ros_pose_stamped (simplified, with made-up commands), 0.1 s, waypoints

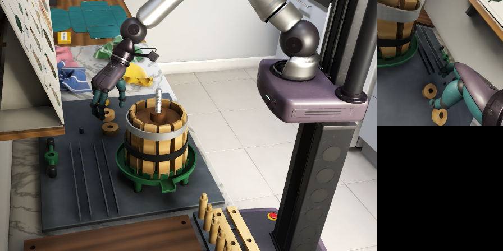R 613 36 98, -1 0 -100, 71 71 -1, 71, tips 15 4 124, 24 89 125, 7 90 125, -10 41 66, -22 39 60. Base. Camera 597 1187 791, -16 -83 -54, -99 14 7
pose: {position: {x: 0.6134, y: 0.0360, z: 0.0979}, orientation: {x: -0.383, y: -0.924, z: 0.003, w: 0.003}}
gripper: {position: 0.0708}
thumb: {thumb_x: 0.0152, thumb_y: 0.0037, thumb_z: 0.1241}
index: {index_x: 0.0237, index_y: 0.0894, index_z: 0.1254}
middle: {middle_x: 0.0067, middle_y: 0.0896, middle_z: 0.1255}
ring: {ring_x: -0.0102, ring_y: 0.0406, ring_z: 0.0661}
little: {little_x: -0.0216, little_y: 0.0393, little_z: 0.0597}
base: {forward: 0.0000, left: 0.0000, turn_left: 0.000}

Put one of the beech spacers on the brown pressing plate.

pose: {position: {x: 0.6173, y: 0.0294, z: 0.0583}, orientation: {x: -0.387, y: -0.922, z: 0.001, w: -0.001}}
gripper: {position: 0.0713}
thumb: {thumb_x: 0.0153, thumb_y: 0.0028, thumb_z: 0.1241}
index: {index_x: 0.0236, index_y: 0.0899, index_z: 0.1251}
middle: {middle_x: 0.0066, middle_y: 0.0904, middle_z: 0.1253}
ring: {ring_x: -0.0105, ring_y: 0.0407, ring_z: 0.0655}
little: {little_x: -0.0212, little_y: 0.0389, little_z: 0.0594}
base: {forward: -0.0003, left: 0.0005, turn_left: 0.000}
